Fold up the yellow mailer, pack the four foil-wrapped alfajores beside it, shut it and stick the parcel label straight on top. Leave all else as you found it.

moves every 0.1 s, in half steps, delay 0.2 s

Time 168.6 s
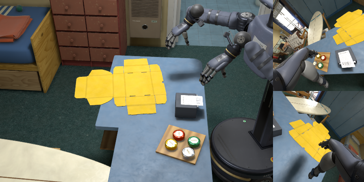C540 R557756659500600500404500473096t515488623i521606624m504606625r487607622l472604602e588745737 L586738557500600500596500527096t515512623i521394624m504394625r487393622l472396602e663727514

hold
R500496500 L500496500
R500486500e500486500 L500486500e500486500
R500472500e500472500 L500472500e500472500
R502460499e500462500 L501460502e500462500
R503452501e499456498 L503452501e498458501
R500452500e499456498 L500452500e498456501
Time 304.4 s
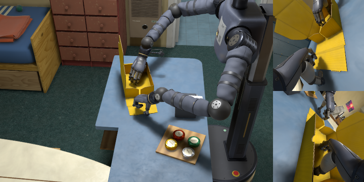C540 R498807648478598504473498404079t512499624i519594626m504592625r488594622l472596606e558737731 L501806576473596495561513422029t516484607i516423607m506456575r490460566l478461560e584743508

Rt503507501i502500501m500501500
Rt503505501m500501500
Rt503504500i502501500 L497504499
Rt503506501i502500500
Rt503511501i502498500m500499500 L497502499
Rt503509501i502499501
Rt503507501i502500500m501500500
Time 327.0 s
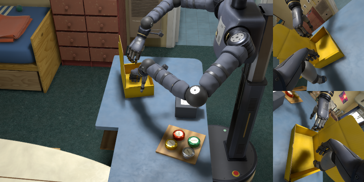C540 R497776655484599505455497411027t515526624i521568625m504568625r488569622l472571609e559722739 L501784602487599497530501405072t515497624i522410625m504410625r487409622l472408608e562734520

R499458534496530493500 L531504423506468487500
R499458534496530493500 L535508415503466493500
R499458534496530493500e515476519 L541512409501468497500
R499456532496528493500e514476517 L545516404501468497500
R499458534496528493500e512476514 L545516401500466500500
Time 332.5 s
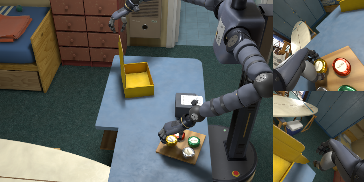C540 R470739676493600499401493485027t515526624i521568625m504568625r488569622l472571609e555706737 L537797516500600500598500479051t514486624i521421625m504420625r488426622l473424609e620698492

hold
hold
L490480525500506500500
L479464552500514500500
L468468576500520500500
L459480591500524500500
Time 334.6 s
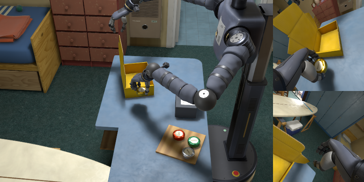C540 R471739676493600499401493486027t515526624i521568625m504568625r488569622l472571609e555706737 L503783595500600500559500419051t514486624i521421625m504420625r488426622l473424609e568734514

L479498604501524502500
L479498604500524500500
L481500603500524500500
L482504600501522502500
L480512594501520502500
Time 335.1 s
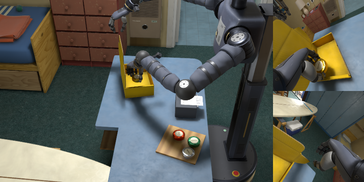C540 R470739676493600499401493486027t515526624i521568625m504568625r488569622l472571609e555706737 L497783624500600500539500408051t516487624i521421626m504420626r488426622l473424609e550737536

L485538572501514502500
L489564550501508502500
L492578529
L495576515t499489499i499508499e506526532
L499560506498500501500
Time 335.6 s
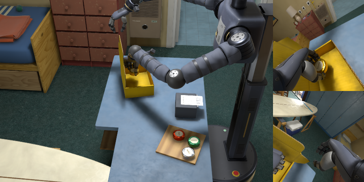C540 R470739677493600499401493486027t515526624i521568625m504568625r488569622l472571609e555706737 L493791646500600500523500403051t516487624i521421626m504420626r488426622l473424609e544741559

L499538503
L500518500
hold
hold
hold
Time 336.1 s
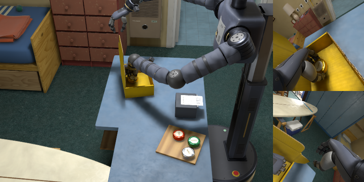C540 R470739676493600499401493486027t515526624i521568625m504568625r488569622l472571609e555706737 L492805649500600500523500403051t514487624i520421626m504420626r488426622l473424609e545745565

hold
Lt501494500i500504500m500502500
Lt501500500i500501500m500501500
Lt500501500i500498500m500498500r500498500l500498500
Lt500503500i500497500m500497500r500497500l500497500
Lt499503500i500496500m500496500r500495500l500495500
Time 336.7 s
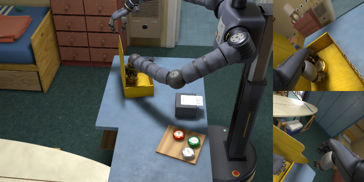C540 R470739676493600499401493486027t515526624i521568625m504568625r488569622l472571609e555706737 L492805648500600500523500403053t515488625i521421626m504419626r488426622l473424609e545745565

L500500500t500505500i500495500m500495500r500491500l500490500
Lt500503500m500497500r500490500
hold
L502482499
L503448493
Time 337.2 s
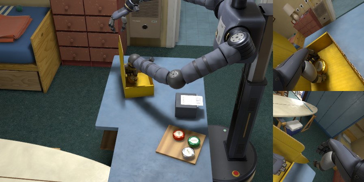C540 R470739676493600499401493486027t515526624i521568625m504568625r488569622l472571609e555706737 L492805648500600500523500403064t514493625i521414626m504414626r488415622l472412609e545745565

L507422481
L515414461
L521428441500492500500t501504500i500496500m500496500r500496500l500496499
L524456423502482499500
L524480408502476499500e532488403
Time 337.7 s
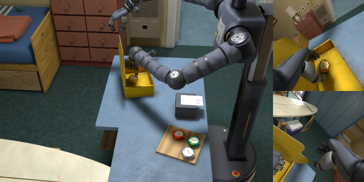C540 R470739677493600499401493486027t515526624i521568625m504568625r488569622l472571609e555706737 L494788643499600500524500403064t514493625i521414626m504414626r488413622l473412609e544740557

L525494400499470498500
L527500399499468498500
L527502399500468500500
L527500399500468500500
L529500398499468498500
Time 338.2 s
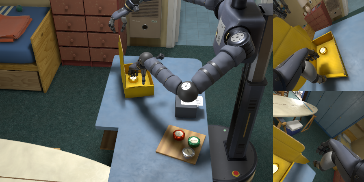C540 R470739676493600499401493486027t515526624i521568625m504568625r488569622l472571609e555706737 L501784617499600500548500412071t515497625i521410626m504410626r488410622l472408608e554737531

L533502400499468498500
L539506406499468498500
L546510410500470500500
L554514410500470500500
L558514412499470498500
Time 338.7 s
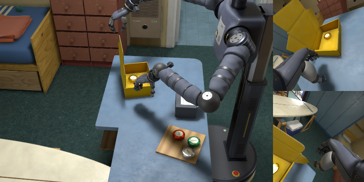C540 R470739676493600499401493486027t515526624i521568625m504568625r488569622l472571609e555706737 L511785590500600500573500431071t515497625i521410626m504410626r488410622l472408608e573734510

L559514414499470498500
L559514414500468500500
L559514414500468500500
L556514413500470500500
L556516413499470498500
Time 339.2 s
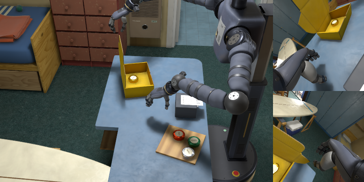C540 R470739676493600499401493486027t515526624i521568625m504568625r488569622l472571609e555706737 L527789566499600500590501455071t515497625i521410626m504410626r488410622l472408608e597723496

L559516414501470497500
L559516414502468499500
L558514412500468500500e553434501
L558514412500470500500
L545510433500476500500
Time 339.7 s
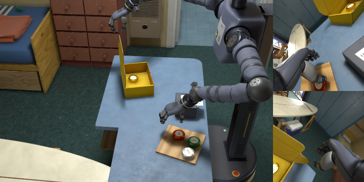C540 R470739676493600499401493486027t515526624i521568625m504568625r488569622l472571609e555706737 L542793542500600500599500483071t515497625i521410626m504410626r488410622l472408608e615703491

L523506469499488498500
hold
hold
hold
hold
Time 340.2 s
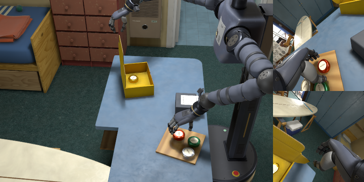C540 R470739676493600499401493486027t515526624i521568625m504568625r488569622l472571609e555706737 L550795530500600500600500497071t515497625i521410626m504410626r488410622l472408608e623694492

L494516502
L487534506
L489540505
L496536501
L502520499
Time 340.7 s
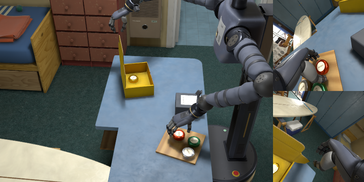C540 R471739676493600499401493486027t515526624i521568625m504568625r488569622l472571609e555706737 L548800531500600500600500496071t515497625i521410626m504410626r488410622l472408608e620698492

L503506501
hold
L500500500t500497500i500502500m500504500r500504500l500504501
Lt500496500i500503500m500505500l500505501
Lr500505500l500506501
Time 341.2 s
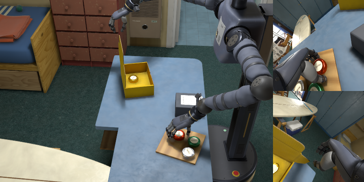C540 R471739676493600499401493486027t515526624i521568625m504568625r488569622l472571609e555706737 L548803531500600500600500497071t515497625i521410626m504410626r488410622l472408608e618701491

Lt500496500i500503500m500505500r500505500l500505500
Lt500496500i500503500m500505500r500505500l500504500
Li500503500m500506500r500505500l500504500
Lt499496500i500503500m500506500r500505500l500504500
Lt499496500i500504500m500506500r500505500l500504500
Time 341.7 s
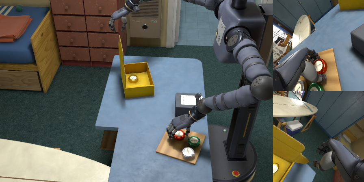C540 R471739676493600499401493486027t515526624i521568625m504568625r488569622l472571609e555706737 L548803531500600500600500497059t516491625i521415626m504418626r488418622l473417609e618701491

Lt500501500i500504500m500500499r500505500l500504500
Li500504500r500505500l500504500
Li500505500r500505500l500504500
Li500505500r500505500l500504500
Li500505500r500506500l500504500
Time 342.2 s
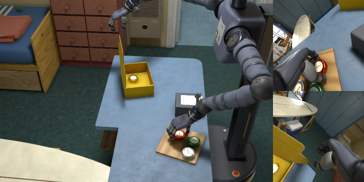C540 R470739676493600499401493486027t515526624i521568625m504568625r488569622l472571609e555706737 L548803531500600500600500497056t515491625i521420626m504420625r488425622l473423609e618701491

Lt500495500i500502499m500501500r500499500l500499500
Lt500490499i500503499m500502500
Lt501486499i500504499m500503500
L500494500i500506499
L500472500t501488499i500509499m500505499r500502500l500502500
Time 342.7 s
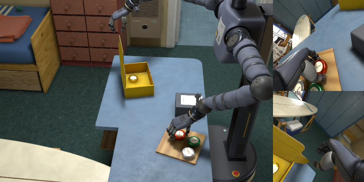C540 R470739676493600499401493486027t515526624i521568625m504568625r488569622l472571609e555706737 L548804531500600500600500497053t515489624i521422625m504421625r488427622l473425609e618701491

L500452500i500510499m500506499
L500462500
R501500502 Ll500501500
hold
hold
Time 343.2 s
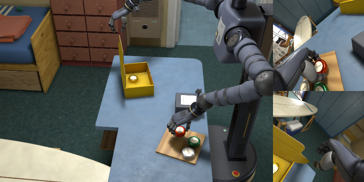C540 R471739676493600499401493486027t515526624i521568625m504568625r488569622l472571609e555706737 L548796531500600500600500497051t515488624i521423625m504422625r488429622l473426609e621697492

hold
hold
L489480524500508500500
L475464550500520500500
L462468573500528500500
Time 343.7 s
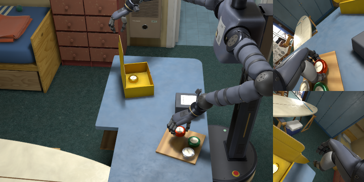C540 R471739676493600499401493486027t515526624i521568625m504568625r488569622l472571609e555706737 L548796531500600500600500496051t515489624i521423625m504422625r488429622l473427609e621697492

L454478587500534500500
L450484592500538500500
L449486590500538500500
L450484592501538502500
L452484591501538502500
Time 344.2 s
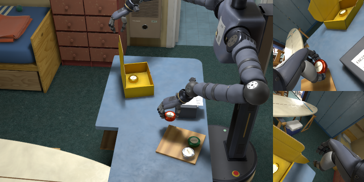C540 R470739676493600499401493486027t515526624i521568625m504568625r488569622l472571609e555706737 L536789553501600500594499467051t515489624i521423625m504422625r488429622l473427609e612707491

L452486591500538500500e420564528
L450486592500538500500
L450484592501538502500
L453486593501536502500
L459488594498534501500
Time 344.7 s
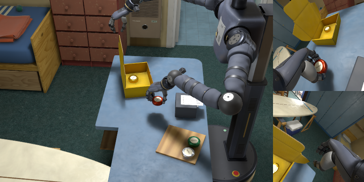C540 R470739676493600499401493486027t515526624i521568625m504568625r488569622l472571609e555706737 L523785578501600500576500435051t515489624i521423625m504422625r488429622l473427609e592726498

L466492598498532501500
L476494602501528502500
L482498605501526502500
L484500604500524500500e432516575
L485498605500524500500
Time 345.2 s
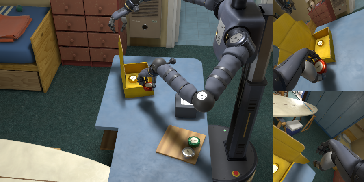C540 R470739676493600499401493486027t515526624i521568625m504568625r488569622l472571609e555706737 L513783605500600500553500415051t515489624i521423625m504422625r488429622l473427609e569737515

L485498605500524500500
L485500605501524502500
L486504602501522502500
L486512595501520502500
L489536574501514502500
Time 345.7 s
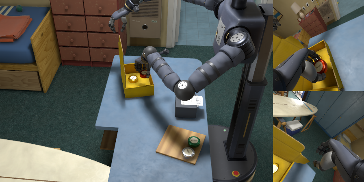C540 R470739677493600499401493486027t515526624i521568625m504568625r488569622l472571609e555706737 L509783634500600500532500405051t515489624i521423625m504422625r488429622l473427609e552741538

L495564551500508500500
L500580529500504500500
L501576516e511528521
L502560506e509520511
L501538502
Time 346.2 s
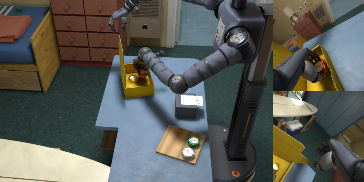C540 R470739677493600499401493486027t515526624i521568625m504568625r488569622l472571609e555706737 L507798650501600499523499403051t515489624i521423625m504422625r488429622l473427609e547747556

L500518500
L500504500
hold
hold
Lt501490499i499506499m500503499
Lt500497500i500502500m500501500
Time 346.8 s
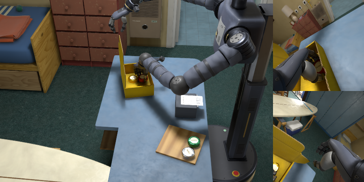C540 R470739676493600499401493486027t515526624i521568625m504568625r488569622l472571609e555706737 L507805651500600500523500403051t515489624i521423625m504422625r488429622l473427609e549750558

Lt500501500i500499500m500499500r500499500l500499500
Lt500502500i500498500m500498500r500497500l500497500
Lt500503500i500497500m500496500r500496500l500496500
Lt500504500i500496500m500496500r500495500l500495500
Li500493500m500494500r500487500l500490500
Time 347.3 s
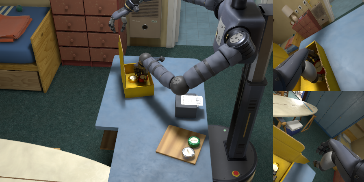C540 R470739676493600499401493486027t515526624i521568625m504568625r488569622l472571609e555706737 L507805651500600500523500403055t515491624i521421625m504420625r488427622l473425609e549750558

Lt500501500m500496500
Lt500499500
Ll500497500
L500494500l500497500
L501466497
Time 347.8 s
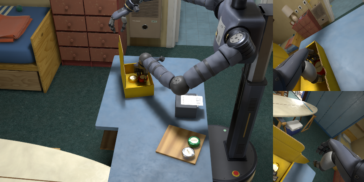C540 R470739676493600499401493486027t515526624i521568625m504568625r488569622l472571609e555706737 L507805651500600500523500403064t515493624i521414625m504415625r488414622l472414609e549750558

L502434489
L503418472
L505420453502496499500t500504500i500496500m500495500r500496500l500497499
L504442433502488499500l500496499
L502468415500480500500
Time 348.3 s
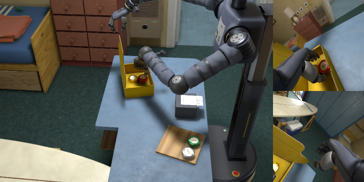C540 R470739677493600499401493486027t515526624i521568625m504568625r488569622l472571609e555706737 L507791646500600500523500403064t515493624i521414625m504414625r488413622l472411609e547745554

L502488403499474498500e534484416
L501496399499470498500i500499500
L500500397500470500500
L497502397500470500500
L500500397499468498500
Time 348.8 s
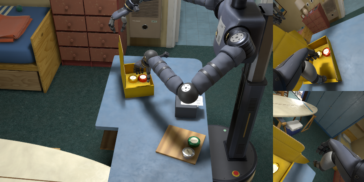C540 R470739676493600499401493486027t515526624i521568625m504568625r488569622l472571609e555706737 L508784622500600500545500410072t515497624i521410626m504410625r488410622l473409609e555741533

L503500398499468498500
L513504403500472500500
L525504407500474500500
L543508412500478500500
L556510418500480500500
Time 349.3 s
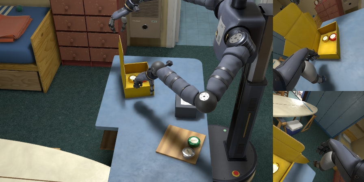C540 R470739676493600499401493486027t515526624i521568625m504568625r488569622l472571609e555706737 L510785594500600501568500427072t515497624i521410626m504410625r488410622l473409609e571737513

L563512421499482498500
L566510421499482498500
L565512420500480500500
L563512421500480500500
L563512421499482498500
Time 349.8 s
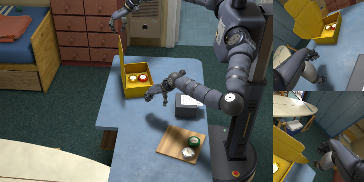C540 R470739676493600499401493486027t515526624i521568625m504568625r488569622l472571609e555706737 L525787572500600500581500441072t515497624i521410626m504410625r488410622l473409609e593727498

L565512420499482498500
L565512420500482500500
L563512421500482500500
L563512421499482498500e558430505
L563512421499482498500
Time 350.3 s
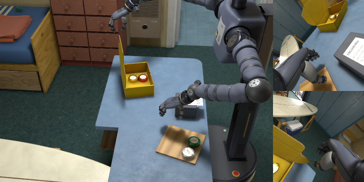C540 R470739676493600499401493486027t515526624i521568625m504568625r488569622l472571609e555706737 L543791549499600500590501456072t515497624i521410626m504410625r488410622l473409609e614704491

L563510421500480500500
L565512420500480500500
L565512420500482500500
L561512425499482498500
L538508456
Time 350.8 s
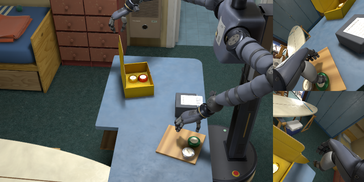C540 R470739676493600499401493486027t515526624i521568625m504568625r488569622l472571609e555706737 L560794528499600500596501473072t515497624i521410626m504410625r488410622l473409609e631689494

L513504487
L500500500500500500500
L498500501
hold
L500502500
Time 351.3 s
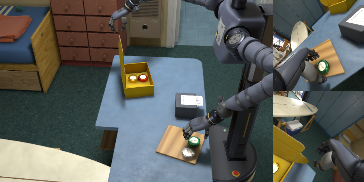C540 R470739676493600499401493486027t515526624i521568625m504568625r488569622l472571609e555706737 L567795520500600500598500480072t515497624i521410626m504410625r488410622l473409609e640687497

L493518500
L488534500
L490538499
L496534501
L500520500
